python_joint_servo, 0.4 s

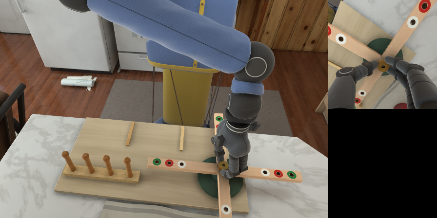R joints 114 1 -108 93 -71 23 148, 705 197 104, 0 1 -100, 83 56 0, 19, tips 0 -22 176, 15 15 177, -15 23 178. Torso joints 650. Base. Camera 1133 89 764, -68 -13 -72, -19 98 0
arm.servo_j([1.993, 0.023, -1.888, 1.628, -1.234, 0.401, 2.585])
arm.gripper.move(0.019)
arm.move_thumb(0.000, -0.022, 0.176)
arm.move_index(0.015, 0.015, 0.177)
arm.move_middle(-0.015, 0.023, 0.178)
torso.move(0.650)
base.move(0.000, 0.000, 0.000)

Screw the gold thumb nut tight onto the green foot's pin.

arm.servo_j([1.997, 0.027, -1.891, 1.631, -1.233, 0.395, 2.561])
arm.gripper.move(0.032)
arm.move_thumb(0.000, -0.029, 0.176)
arm.move_index(0.015, 0.026, 0.177)
arm.move_middle(-0.015, 0.029, 0.178)
base.move(0.000, 0.000, -0.001)
